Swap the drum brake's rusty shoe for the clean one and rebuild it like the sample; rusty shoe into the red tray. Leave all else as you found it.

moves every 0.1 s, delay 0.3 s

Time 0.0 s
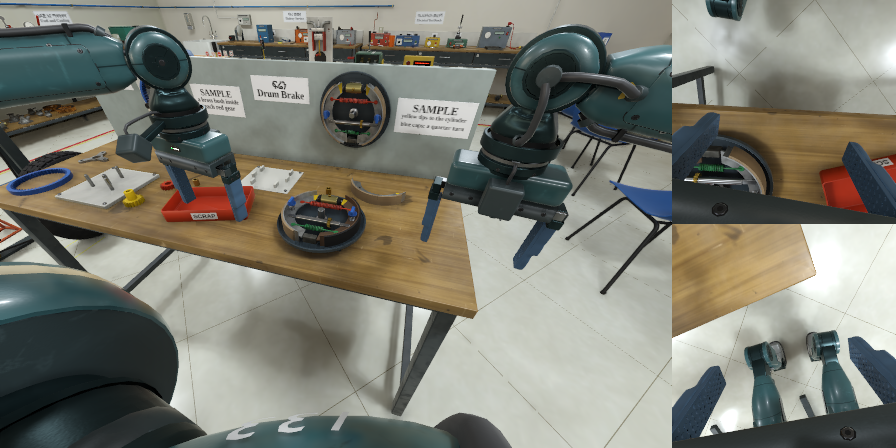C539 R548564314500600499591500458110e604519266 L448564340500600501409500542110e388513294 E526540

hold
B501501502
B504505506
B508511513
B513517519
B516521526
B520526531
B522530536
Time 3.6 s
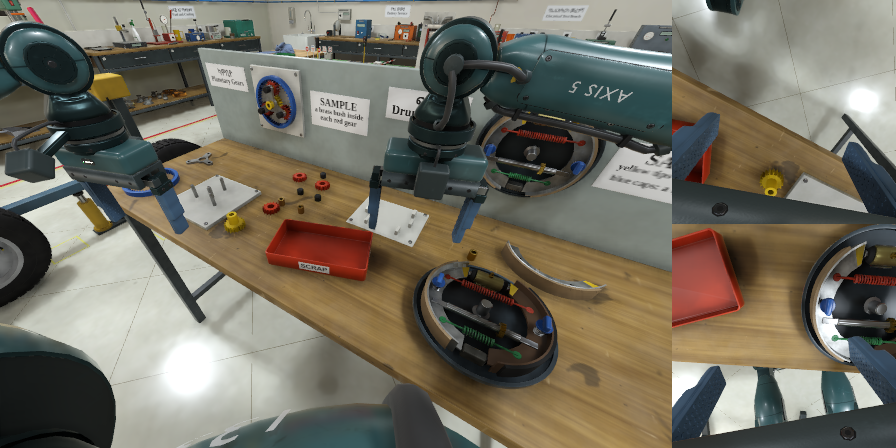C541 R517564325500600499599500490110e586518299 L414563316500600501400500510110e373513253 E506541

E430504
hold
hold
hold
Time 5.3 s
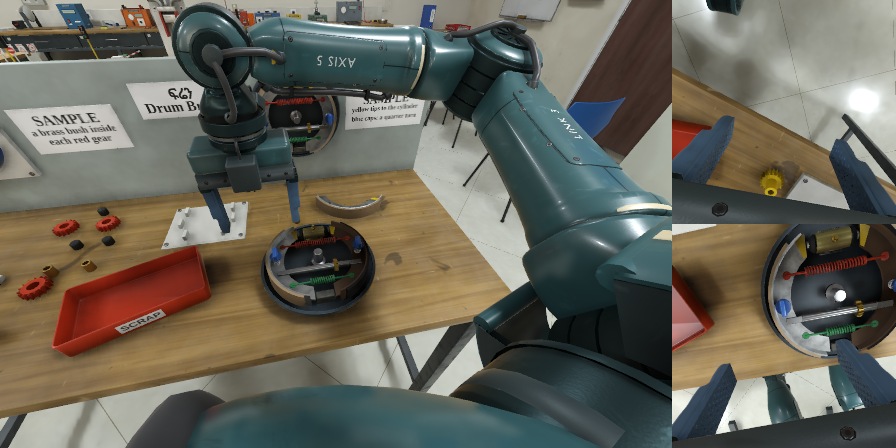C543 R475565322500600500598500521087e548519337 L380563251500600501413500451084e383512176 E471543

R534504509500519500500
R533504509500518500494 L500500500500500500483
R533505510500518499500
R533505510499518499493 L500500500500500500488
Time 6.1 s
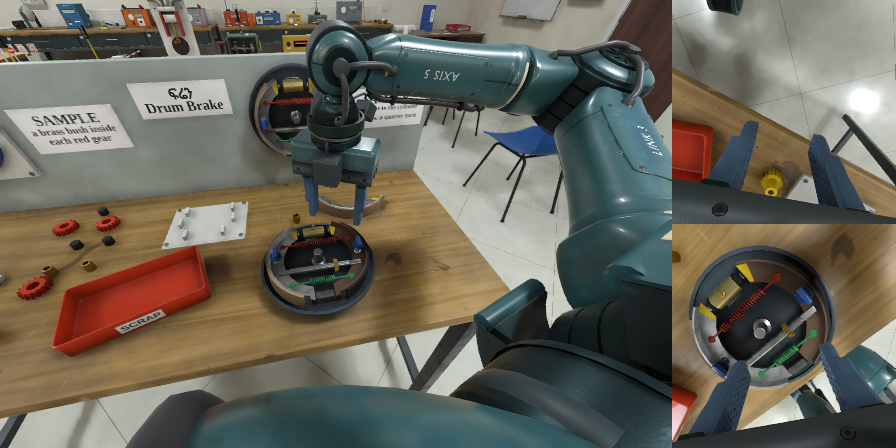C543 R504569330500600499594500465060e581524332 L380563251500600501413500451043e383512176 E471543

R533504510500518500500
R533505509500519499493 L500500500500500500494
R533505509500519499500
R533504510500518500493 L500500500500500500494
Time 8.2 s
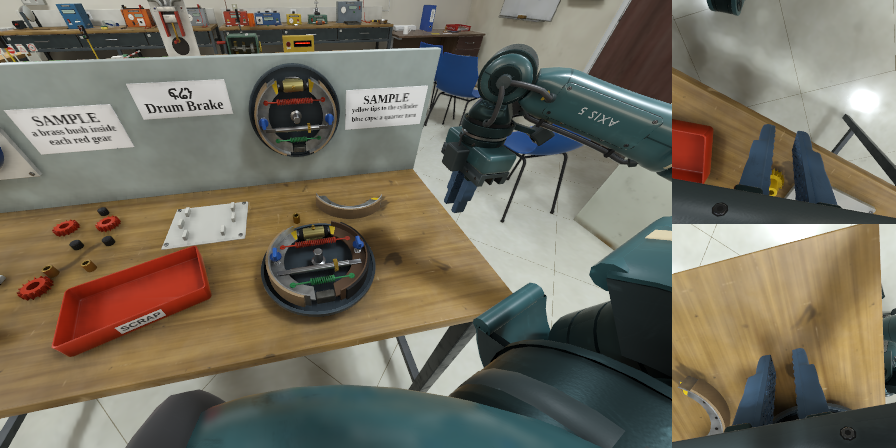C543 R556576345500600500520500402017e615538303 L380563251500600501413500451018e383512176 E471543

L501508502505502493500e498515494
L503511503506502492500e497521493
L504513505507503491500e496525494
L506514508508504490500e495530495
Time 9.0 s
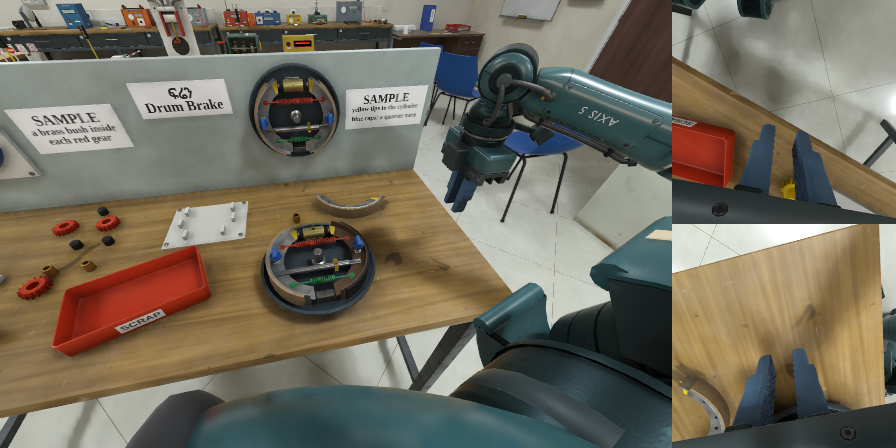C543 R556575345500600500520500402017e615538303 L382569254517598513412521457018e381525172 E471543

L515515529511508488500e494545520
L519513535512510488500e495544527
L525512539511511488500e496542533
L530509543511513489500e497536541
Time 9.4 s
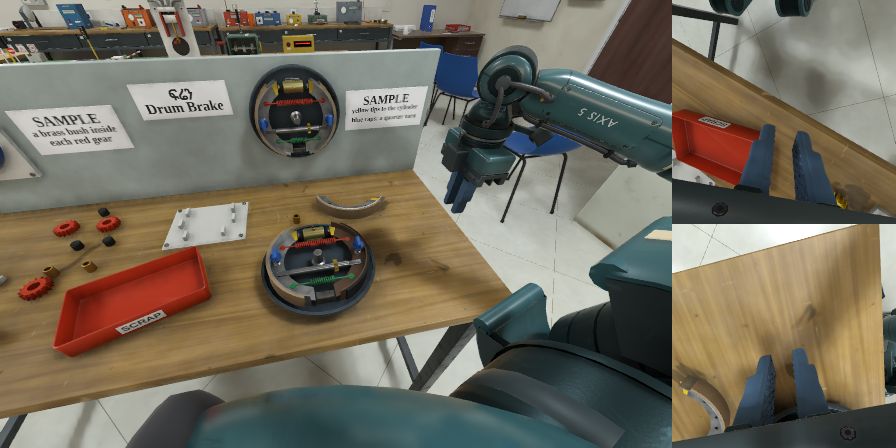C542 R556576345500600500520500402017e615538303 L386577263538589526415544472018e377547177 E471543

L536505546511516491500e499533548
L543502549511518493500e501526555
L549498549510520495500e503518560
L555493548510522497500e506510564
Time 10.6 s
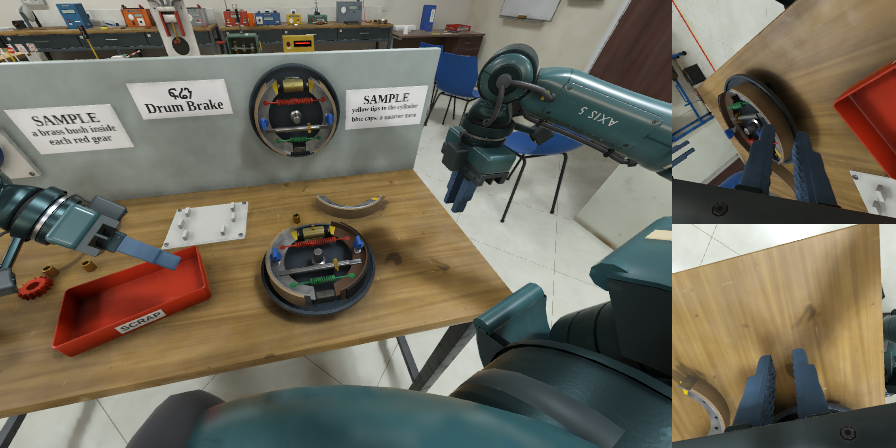C543 R556576345500600500520500402017e615538303 L446575315568573505439552559018e387559248 E471543

L544498507508519517500e534461536
L538500505507517517500e534462530
L532502504506516517500e535465524
L526502503506514517500e534467519
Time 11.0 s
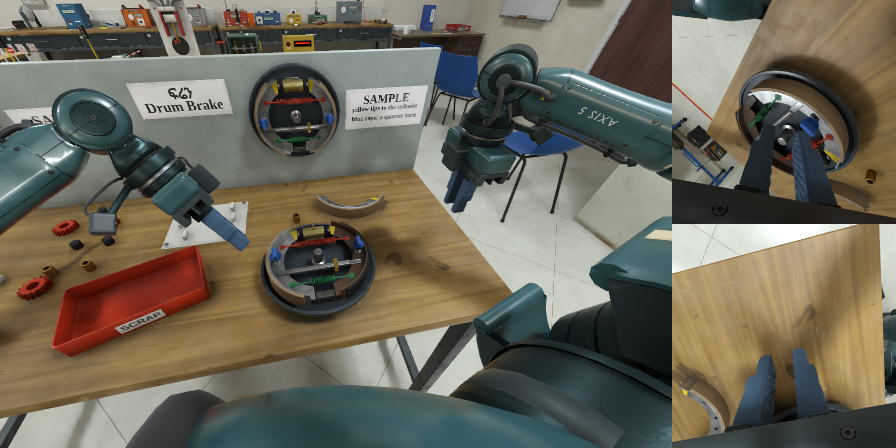C543 R556576345500600500520500402017e615538303 L469572320550586494452533581018e400544267 E471543

L521503503506512516500e533470515
L516503503506510514500e528473510
L512503503505509513500e527477508
L509502503504507512500e523481505
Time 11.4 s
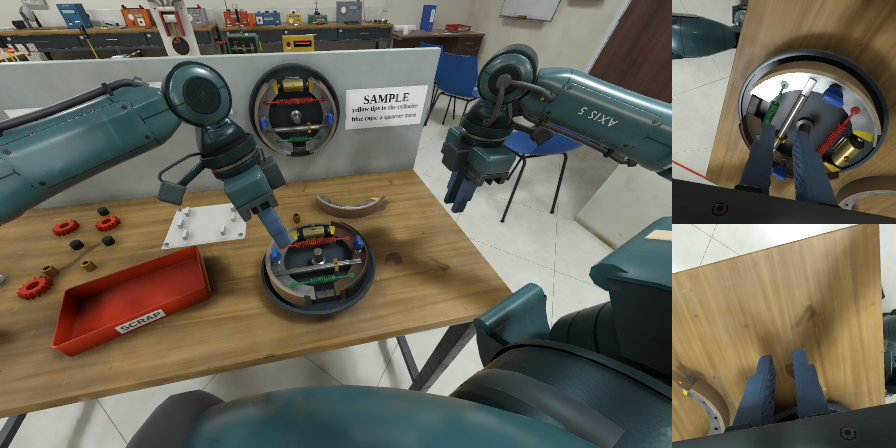C543 R556576345500600500520500402017e615538303 L481573322528596493464518592018e411533274 E471543

L507502502504506510500e519487504
L504501502503504507500e513490502
L502501501502503505500e509492501
L502500501
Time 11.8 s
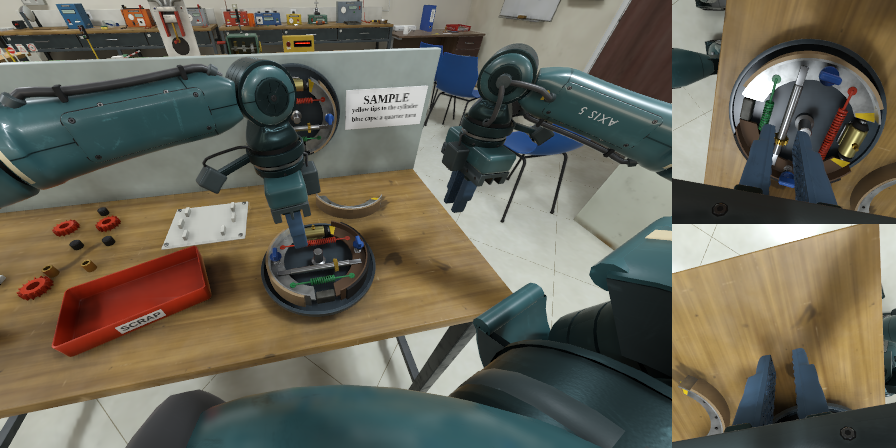C543 R556576345500600500520500402017e615538303 L487574323506600498476504597018e425522279 E471543

hold
hold
hold
L500505500
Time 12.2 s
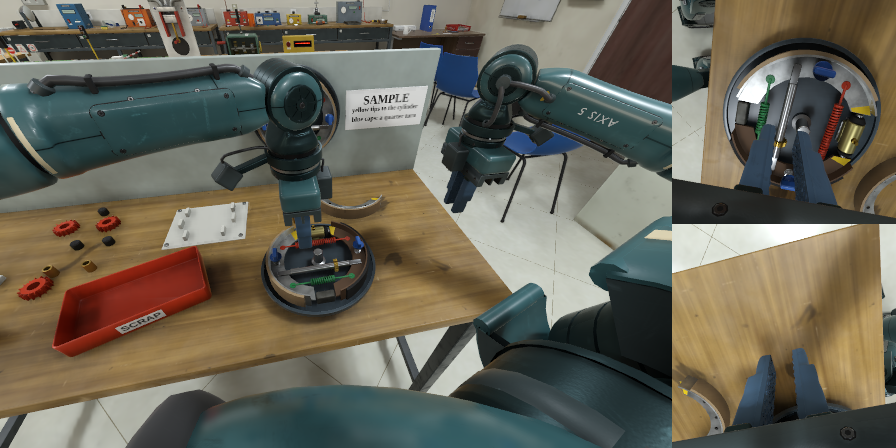C543 R556576345500600500520500402017e615538303 L488574324500600500479500598018e427520279 E471543

L500510500
L500518499
L500522499
L500520500
L500514500
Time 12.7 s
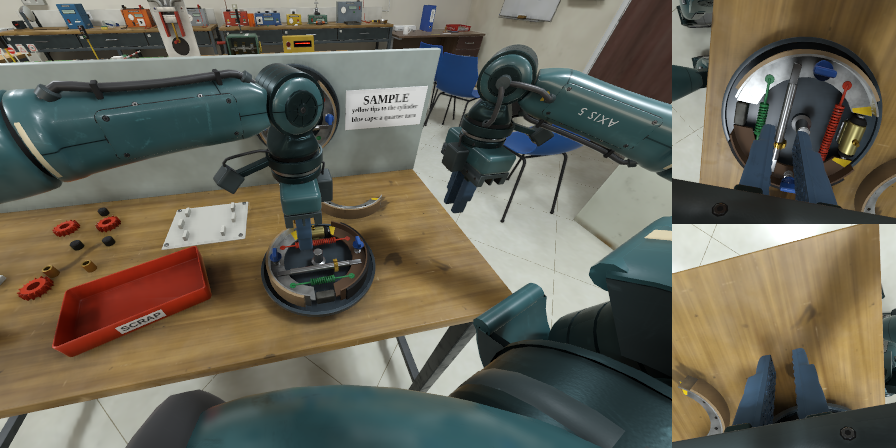C543 R556576345500600500520500402017e615538302 L488577324500600500479500598018e427522279 E471543

L500507500
L500502500
hold
hold
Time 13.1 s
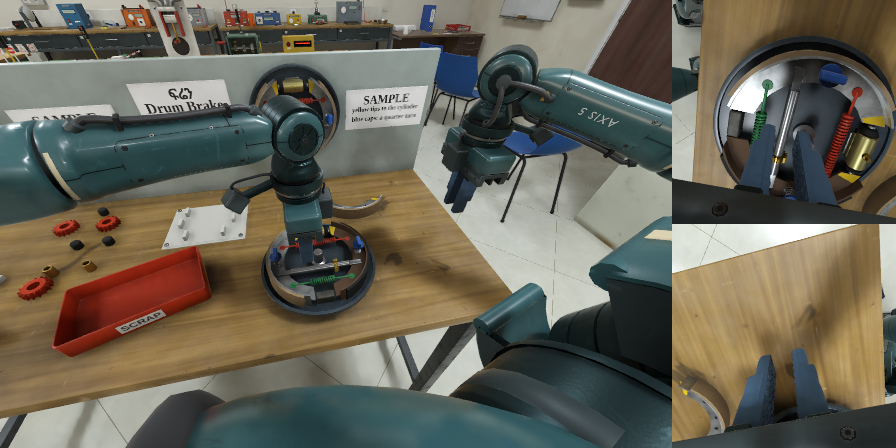C543 R556576345500600500520500402017e615538302 L488585324500600500479500598018e427526280 E471543

L499505501
L499510502
L498516502
L498519502e500507501
L499520501e500508501
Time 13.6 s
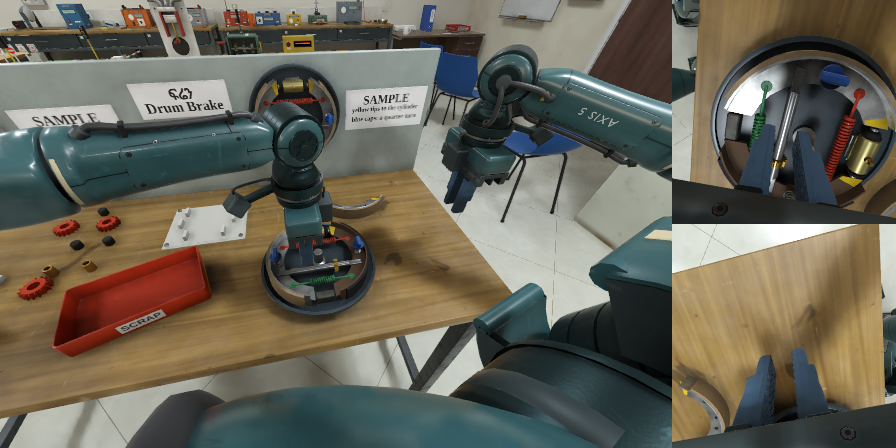C543 R556576345500600500520500402017e615538303 L487586324500600500479500598018e426526280 E471543

L500518500e501506501
L500516500e501506501
L500512500e501506501
L500507500
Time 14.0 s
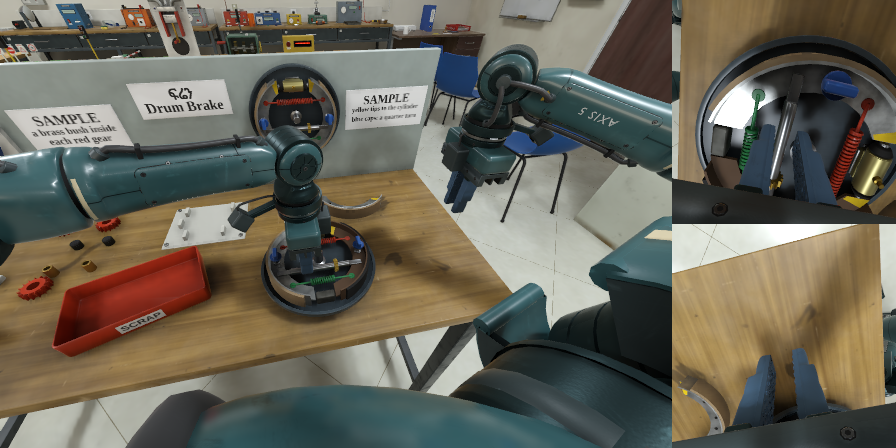C543 R556576345500600500520500402017e615538302 L487594325500600500479500598018e427530281 E471543

hold
L500500500
hold
L500500500500500500482
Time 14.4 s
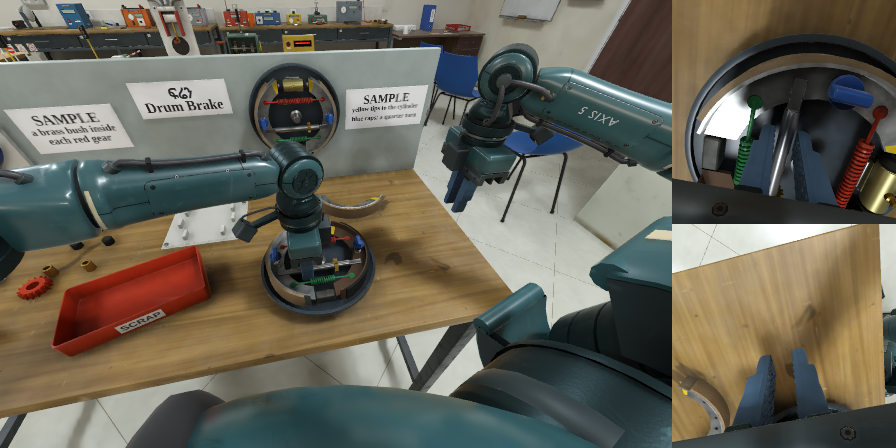C543 R556575345500600500520500402017e615538303 L487598325500600500479500598018e427531281 E471543

hold
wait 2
L500499500
L500494500
L500488500
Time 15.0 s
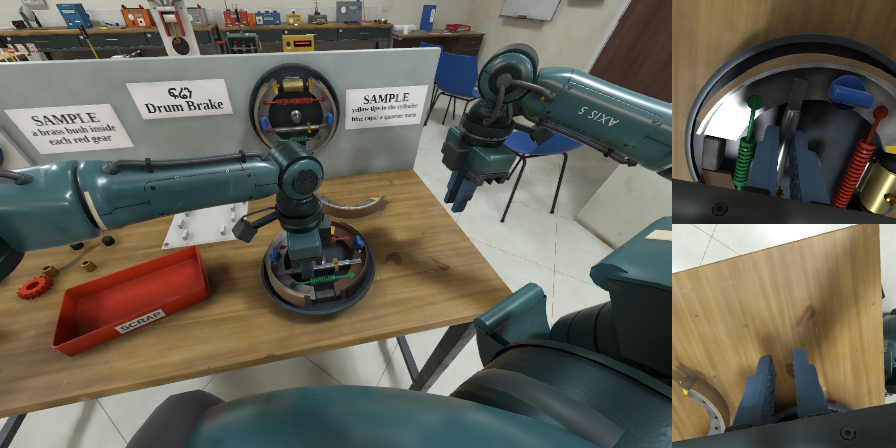C543 R556575345500600500520500402017e615538303 L487598325500600500479500598010e427531281 E471543

L500479500
L499472500
L491467498
L479468496
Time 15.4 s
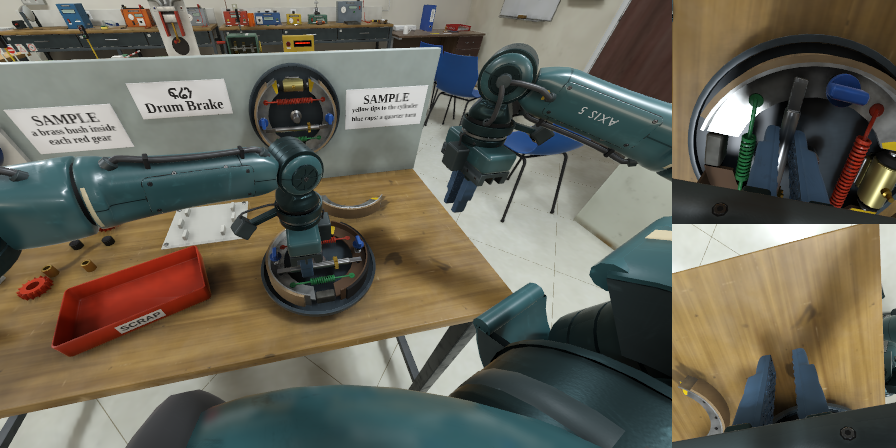C543 R556575345500600500520500402017e615538303 L487595325500600500479500598010e427530281 E471543

L463478492e468486485
L451489490e459491480
L445495488e455496476
L445497488e458499474
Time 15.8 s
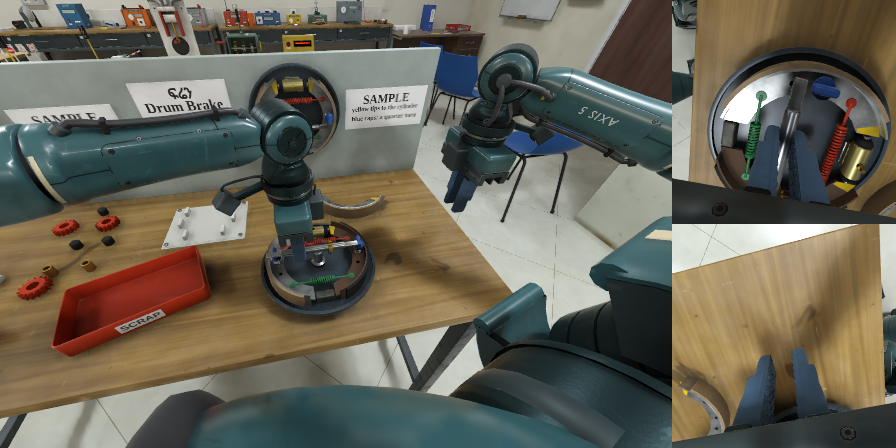C543 R556575345500600500520500402017e615538303 L481581323500600500479500598010e419523277 E471543

L445497488e461499472
L444496488
L445496488
L445496488
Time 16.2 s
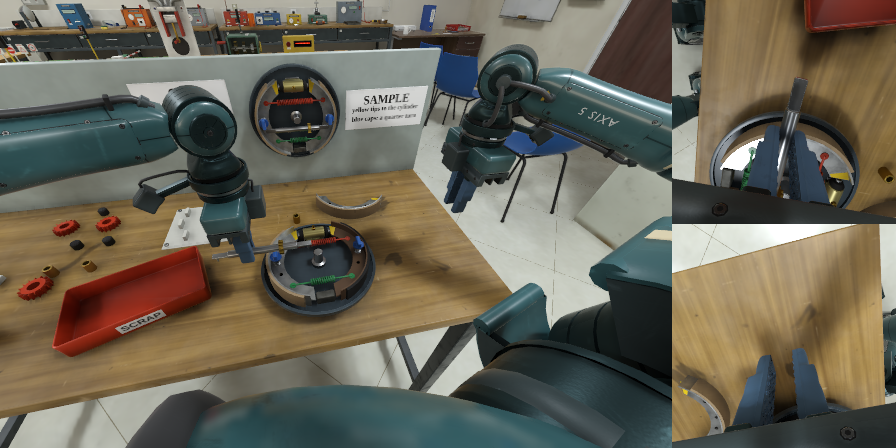C543 R556576345500600500520500402017e615538302 L462580319500600500479500598010e405522269 E471543

L446496489
L445496489e476502468
L444496489e479500468
R499500500 L445496489e481502468
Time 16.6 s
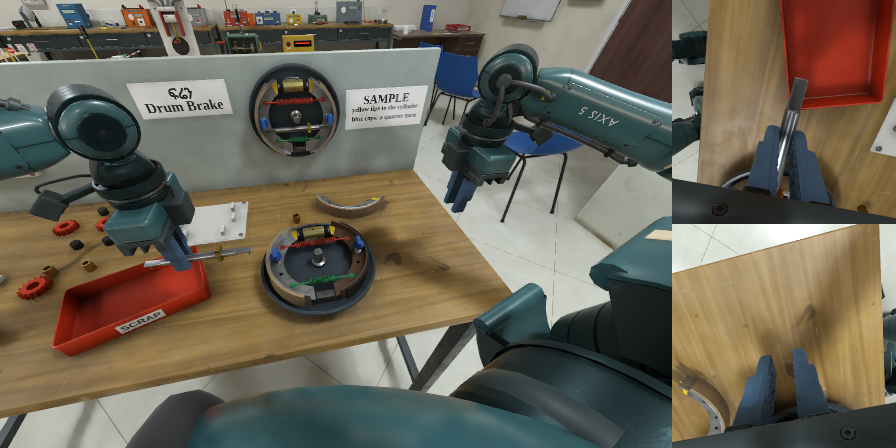C543 R556576345500600500520500402017e615538302 L438578314500600500479500598010e390523255 E471543

R493500498 L445496489e484502470
R486501494 L445496488e486503471
R473502489 L445496489e489502474
R462502484 L445496489e491502476
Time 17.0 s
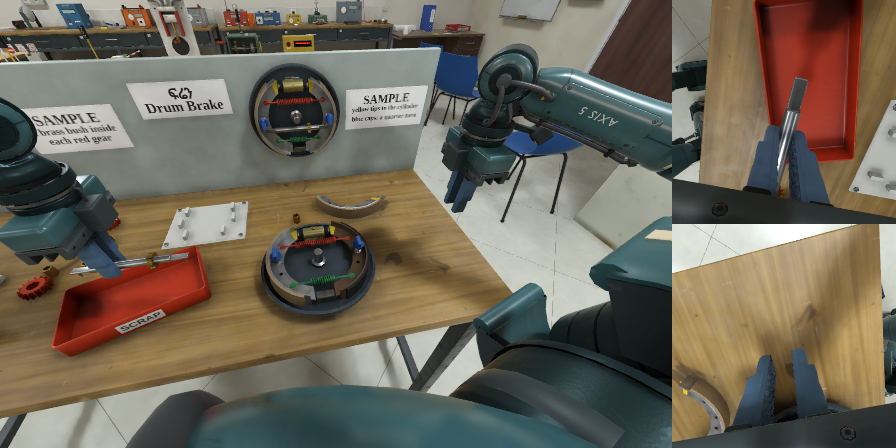C543 R556576345500600500520500402017e615538303 L412576308500600500479500598010e379524238 E471543

R455503481 L445496489
R453503480e475485528 L445496488
R452503480e471484530 L445496489
R452502480 L445496489
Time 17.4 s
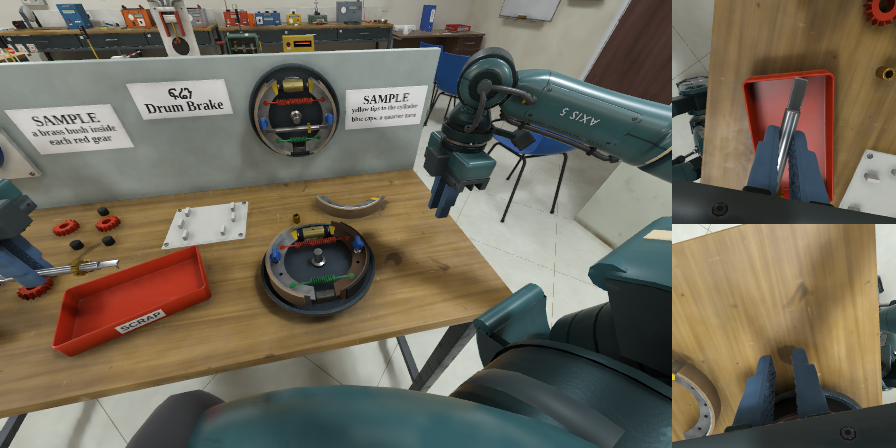C543 R543576340500600500520500402017e609535311 L389574303500600500479500598010e375525228 E471543

R452503479 L448497490
R451503479 L453497491
R452503480 L466498493
R452503480e451488524 L479498496
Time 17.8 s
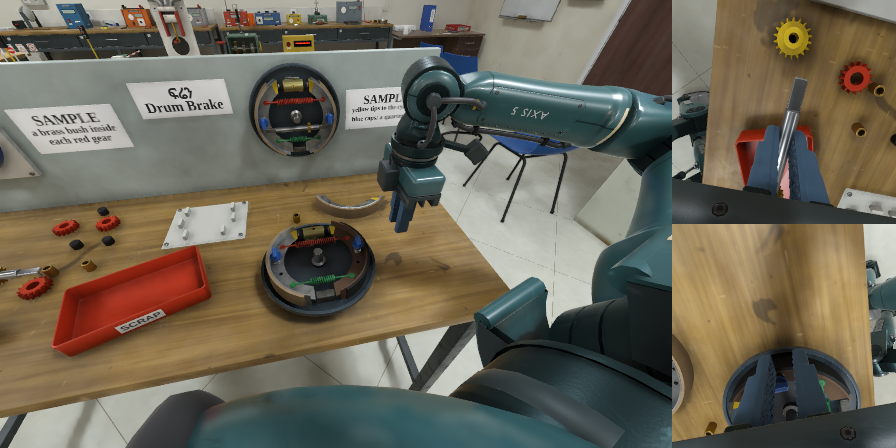C543 R523577331500600500520500402017e595529324 L366573298501600500479500598010e374527223 E471543

R456507481e453490519 L490499498
R462511484e457494514
R477515490 L500500500
R491515497
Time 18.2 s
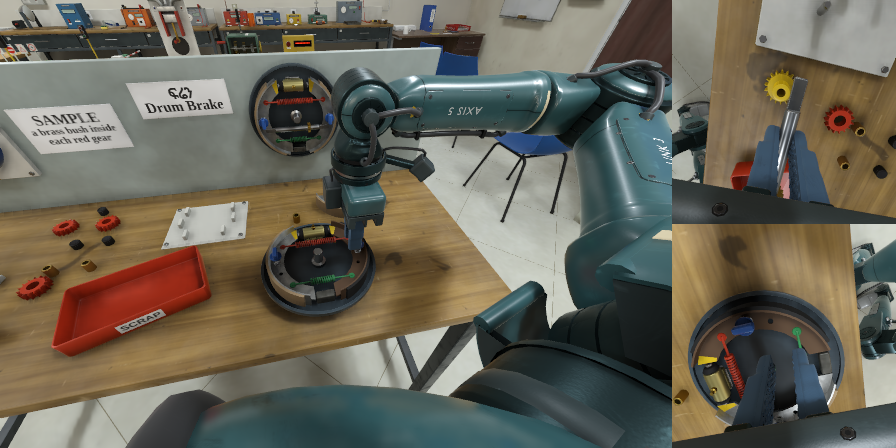C543 R503579322501600500520500402017e575525334 L353572295500600500479500598010e374527223 E471543

R499509500
hold
R500500500
hold
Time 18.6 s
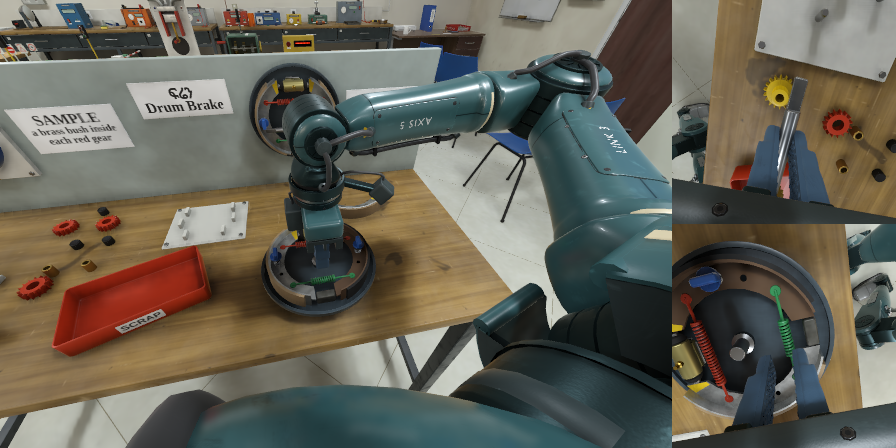C543 R495584319500600500520500402017e568525337 L353572295500600500479500598010e374527223 E471543

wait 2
R501506500
R502512499
R503518499
R503522499
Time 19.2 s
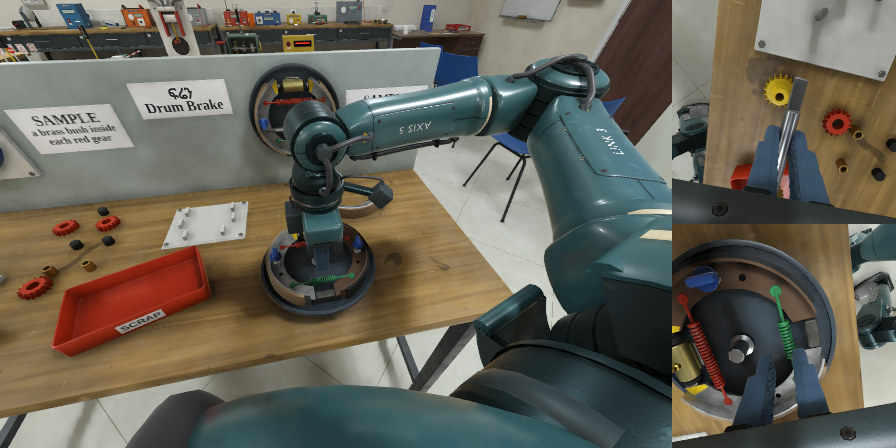C543 R495585319500600500520500402017e568526337 L353572295500600500479500598010e374527223 E471543

R501523499
R500521500
R500517500
R500513500
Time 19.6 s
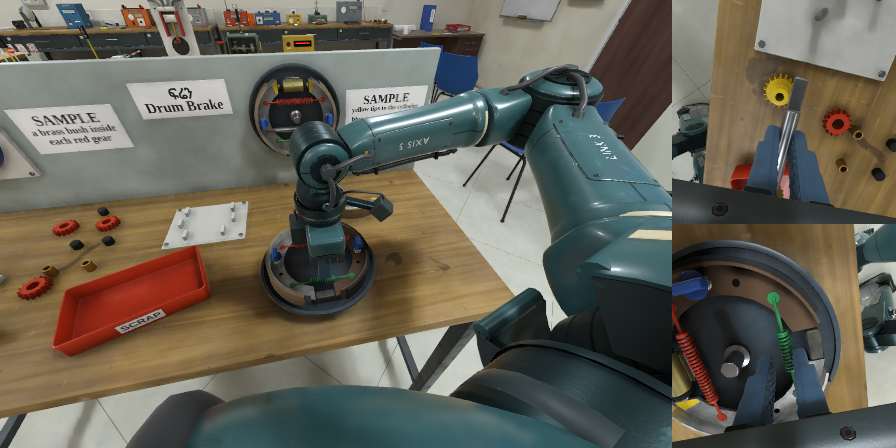C543 R496593318500600500520500402017e568530337 L353572295500600500479500598010e374527223 E471543

R500507500
hold
R500500500
hold
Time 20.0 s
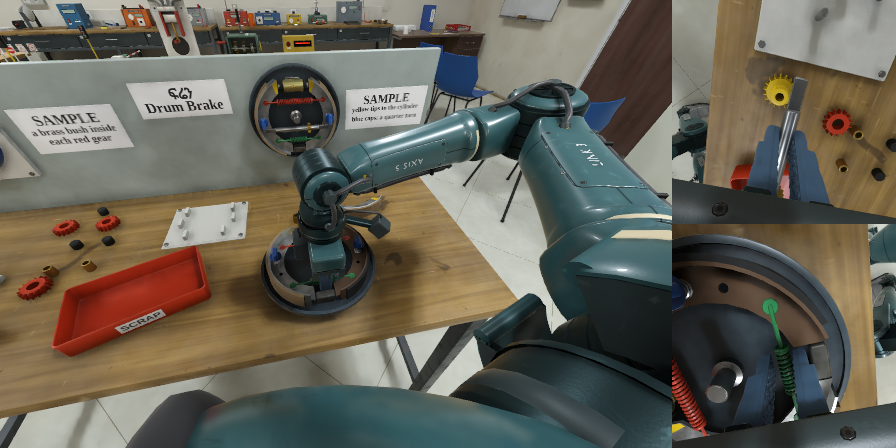C543 R496600318500600500520500402017e568533338 L353572295500600500479500598010e374527223 E471543

R500500500500500500483
hold
hold
hold
R500499500500500499500
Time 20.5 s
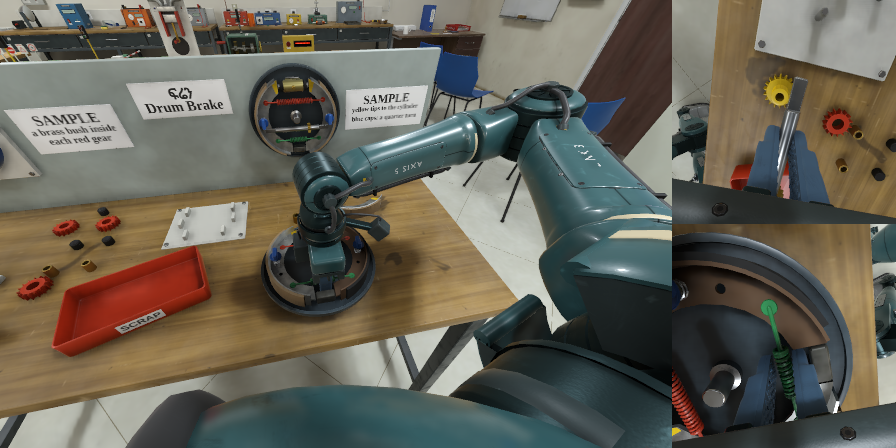C543 R496600318500600500520500402012e568533338 L353572295500600500479500598010e374527223 E471543

R500497501501502495500
R500495501502503491500
R501494502503503488500
R500492502504503485500
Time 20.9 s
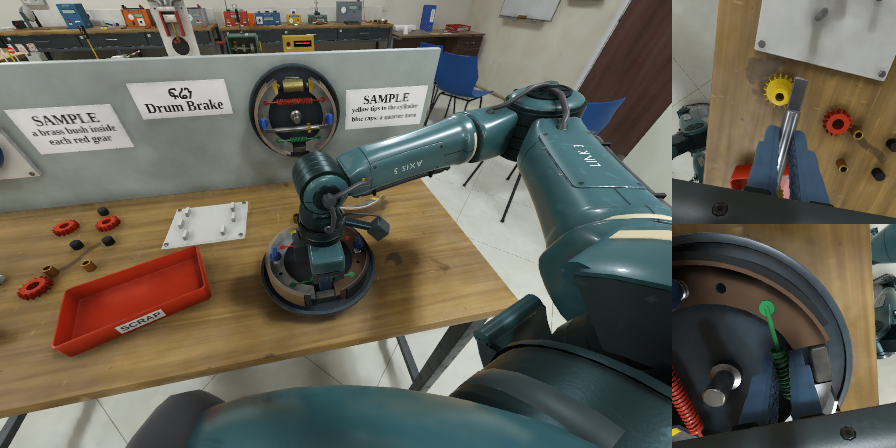C543 R496599318502600500520500402011e566533338 L353572295500600500479500598010e374527223 E471543

R500492502504503486500
R499494502503502488500
R499497503502502493500
R499499503
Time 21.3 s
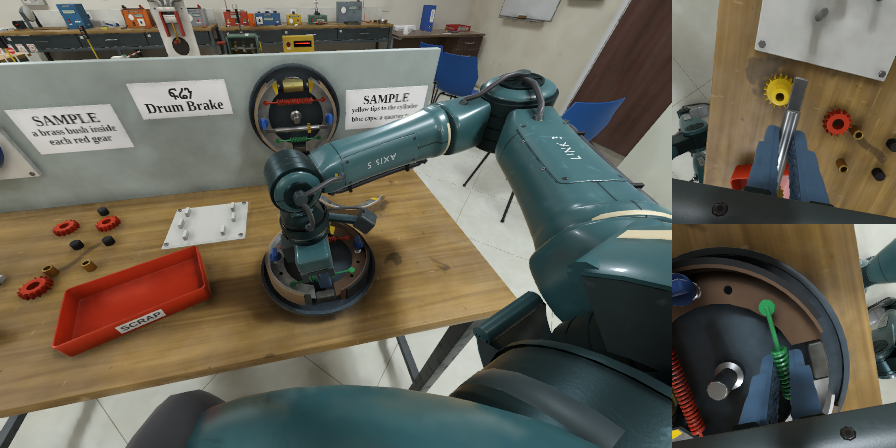C542 R496597318519598504518500402011e558530339 L353572295500600500479500598010e374527224 E471543

hold
hold
R499497502502499495500
R499493501503497491500e477490498
R498492500504498488500e473488498
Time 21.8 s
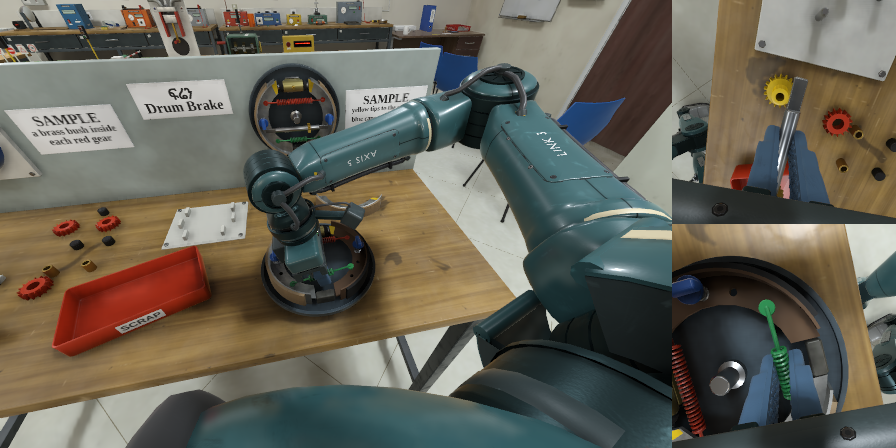C542 R496596318527596505518500402011e552529339 L353572295500600500479500598010e374527224 E471543

R498493499503499489500e473487496
R499495499502500493500
hold
hold
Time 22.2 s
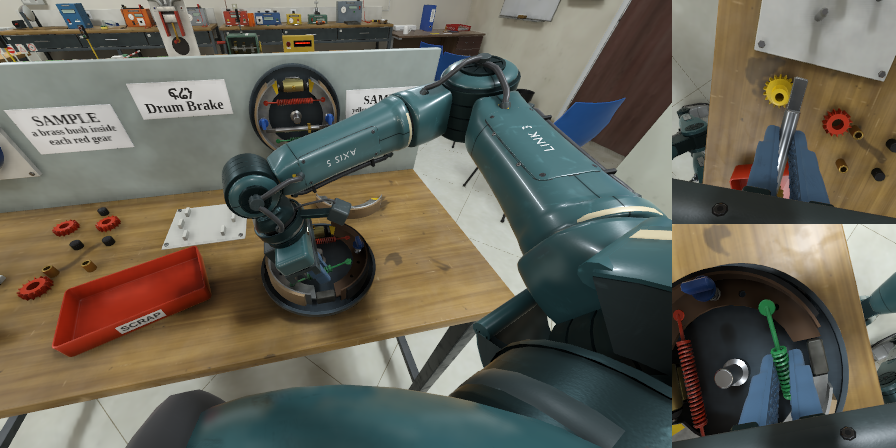C543 R496594318539592509520501402011e545526339 L353572295500600500479500598010e374527223 E471543

R500499500500500500510
R500499500500500500506
hold
hold
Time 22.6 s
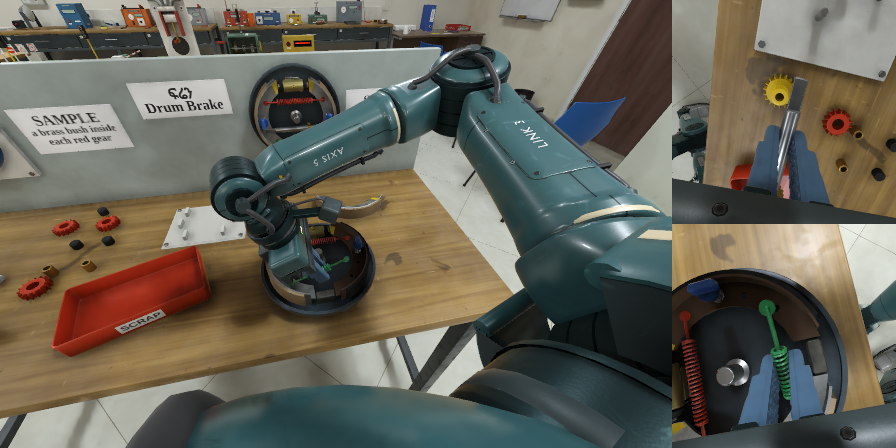C543 R496593318542590510520501402012e540524338 L353572295500600500479500598010e374527223 E471543

R500500500
R498496499
R496490500
R493483504499500502500
R493480510498500505500
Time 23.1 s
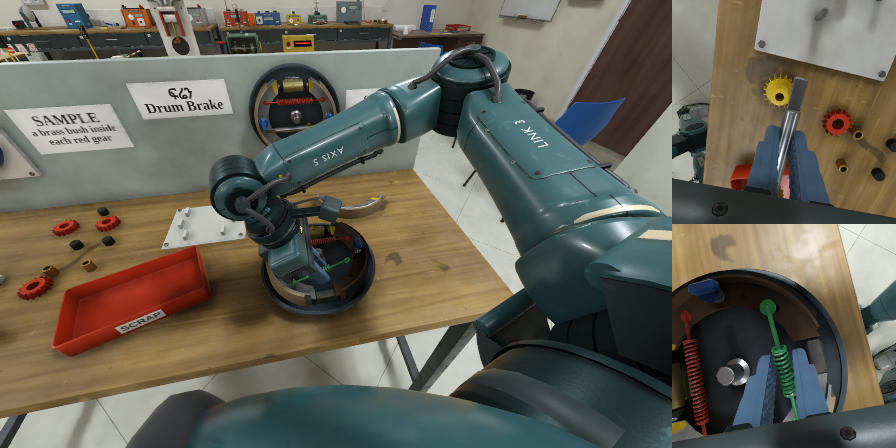C543 R495592318542590510520501402017e540523338 L353572295500600500479500598010e374527223 E471543

R497483522498500510500
R503488534497500514500
R505491540496499517500
R505493540496499517500
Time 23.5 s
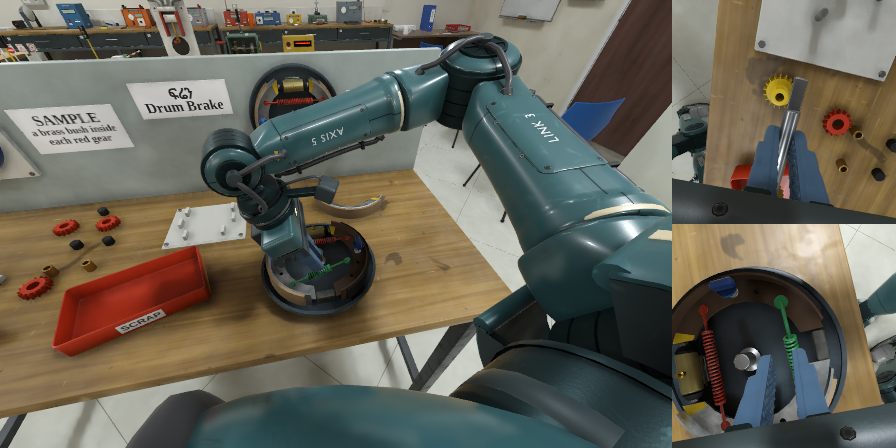C543 R493585323536593508520501402017e545521338 L353572295500600500479500598010e374527224 E471543

R504499533497500516500
R502505526497500515500
R500510514498500512500
R499511504499500507500
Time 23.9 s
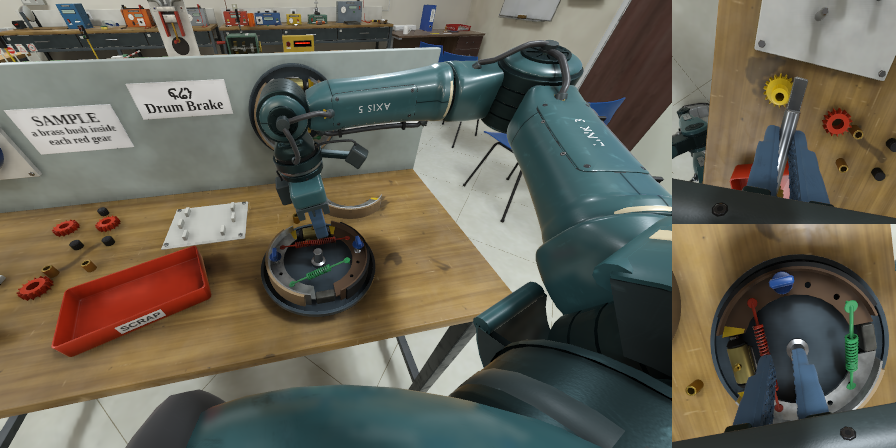C543 R495582338513599503521500402017e563524337 L353572295500600500479500598010e374527223 E471543

R499508500499500503500
hold
hold
hold
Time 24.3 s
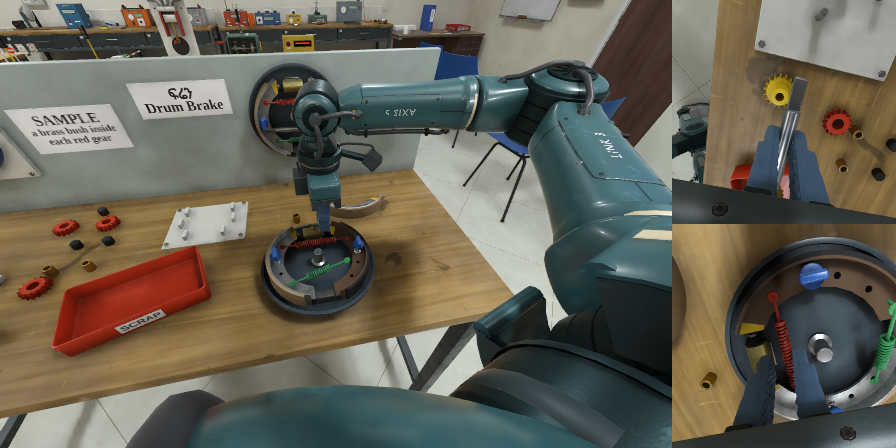C543 R495586342501600500521500402017e569528337 L353572295500600500479500598010e374527223 E471543

R500504500
R500510500
R501516499e502502500
R501519499
R500519500
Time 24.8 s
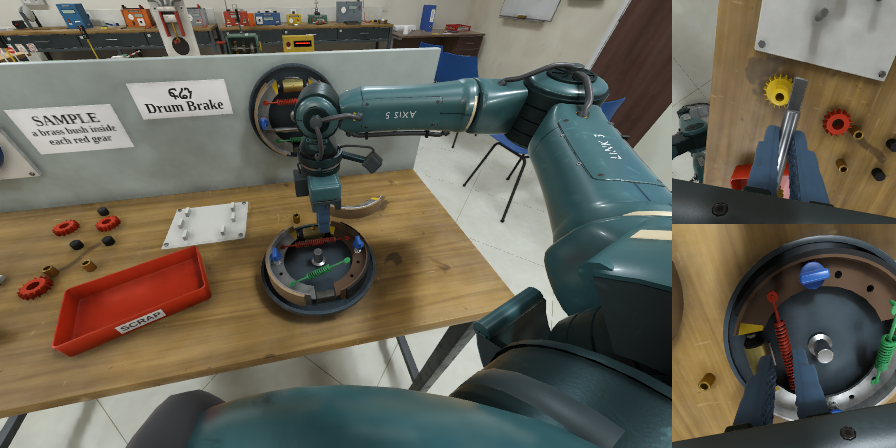C543 R495587342501600500521500402017e569529337 L353572295500600500479500598010e374527223 E471543

R500518500
R500515500
R500511500
R500506500
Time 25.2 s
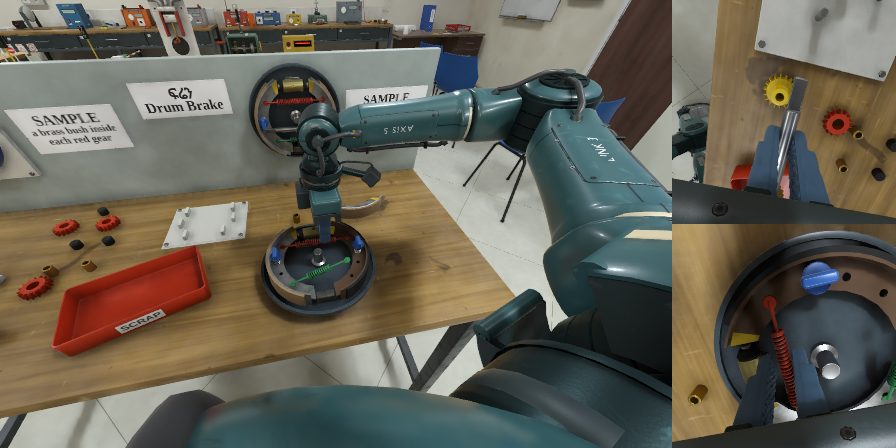C543 R495595342501600499521499402017e569531337 L353572295500600500479500598010e374527223 E471543

hold
hold
R500500500500500501483
hold
